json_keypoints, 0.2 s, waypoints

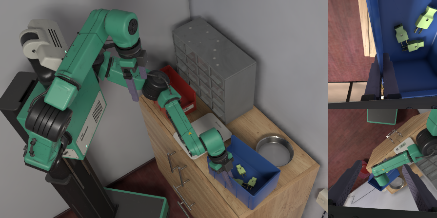R 331 26 579, 0 0 -100, 0 100 0, 80. L 605 -1 100, 31 -20 -93, 59 81 2, 3. Camera 685 -655 1356, -26 59 -76, 96 23 -14
{"right": {"points": [331.6, 26.5, 699.1, 331.2, -23.6, 579.1, 331.3, 76.4, 579.0]}, "left": {"points": [567.4, 23.4, 211.8, 611.6, 8.3, 100.7, 598.2, -10.1, 100.2]}}

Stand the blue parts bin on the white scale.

{"right": {"points": [330.2, 26.5, 699.3, 330.1, -23.6, 579.3, 330.2, 76.4, 579.3]}, "left": {"points": [567.3, 23.7, 231.7, 611.3, 7.9, 120.7, 599.5, -8.2, 120.1]}}
